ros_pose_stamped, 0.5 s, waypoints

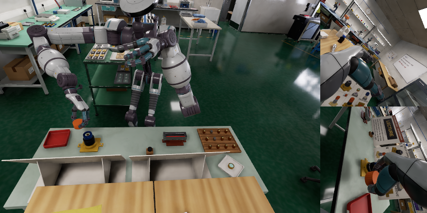R 671 -179 114, 45 -11 -89, 25 97 1, 49, tips 22 27 153, 30 97 155, 6 95 154. L 659 141 578, 58 -80 -16, -81 -58 -6, 119, tips 21 13 152, 30 -130 154, 6 -130 154. Camera 1249 417 826, -77 -15 -62, -24 97 7
right_pose: {position: {x: 0.6712, y: -0.1792, z: 0.1142}, orientation: {x: 0.123, y: 0.963, z: -0.026, w: 0.237}}
right_gripper: {position: 0.0486}
right_thumb: {thumb_x: 0.0218, thumb_y: 0.0267, thumb_z: 0.1530}
right_index: {index_x: 0.0300, index_y: 0.0966, index_z: 0.1546}
right_middle: {middle_x: 0.0057, middle_y: 0.0948, middle_z: 0.1543}
left_pose: {position: {x: 0.6588, y: 0.1415, z: 0.5783}, orientation: {x: 0.668, y: -0.365, z: 0.587, w: 0.276}}
left_gripper: {position: 0.1190}
left_thumb: {thumb_x: 0.0214, thumb_y: 0.0135, thumb_z: 0.1519}
left_index: {index_x: 0.0299, index_y: -0.1296, index_z: 0.1536}
left_middle: {middle_x: 0.0058, middle_y: -0.1301, middle_z: 0.1545}

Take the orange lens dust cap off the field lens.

right_pose: {position: {x: 0.6612, y: -0.1991, z: 0.0343}, orientation: {x: 0.160, y: 0.958, z: -0.038, w: 0.234}}
right_gripper: {position: 0.0341}
right_thumb: {thumb_x: 0.0246, thumb_y: 0.0573, thumb_z: 0.1442}
right_index: {index_x: 0.0295, index_y: 0.0757, index_z: 0.1507}
right_middle: {middle_x: 0.0064, middle_y: 0.0829, middle_z: 0.1513}
left_pose: {position: {x: 0.6596, y: 0.1423, z: 0.5780}, orientation: {x: 0.668, y: -0.364, z: 0.587, w: 0.276}}
